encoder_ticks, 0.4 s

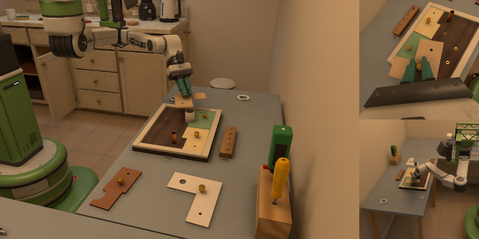R joints -94 83 93 135 92 51 9, 756 117 110, 45 -50 -74, -75 -66 -1, 17. Torso joints 298. Base. Camera 1011 -891 560, -24 84 -48, 96 27 0
981,2994,3107,3588,3089,2630,2149,17,298,0,0,2048

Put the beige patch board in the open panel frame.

957,2970,3129,3582,2938,2686,2429,0,298,0,0,2048
